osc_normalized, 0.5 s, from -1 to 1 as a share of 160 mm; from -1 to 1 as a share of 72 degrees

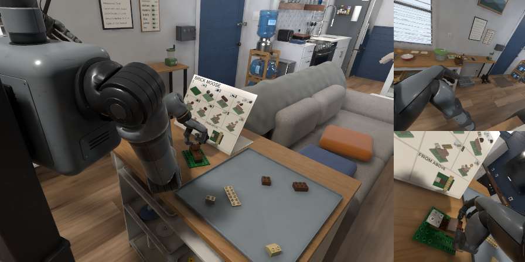R 523 -168 74, -14 -4 -99, 54 -84 -4, 14, tips 16 25 109, 26 66 110, 6 45 63, -14 43 56. L 440 350 467, 66 -33 -67, -41 -91 5, 96, tips 17 13 122, 29 -106 123, 6 -107 125, -18 -107 121. Base. Camera -263 -501 617, 81 34 -48, 41 -91 4

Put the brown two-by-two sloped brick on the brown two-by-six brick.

[0.001, 0.001, -0.055, -0.003, -0.004, 0.002, 1.00, 0.000, 0.000, 0.000, 0.000, 0.000, 0.000, 0.000, 0.000, 0.000, 0.000, 0.000, 0.000, 0.000, 0.000, 0.000, 0.000, 0.000, 0.000, -1.00, 0.000, 0.000, 0.000, 0.000, 0.000, 0.000, 0.000, 0.000, 0.000, 0.000, 0.000, 0.000, 0.000, 0.000, 0.000]
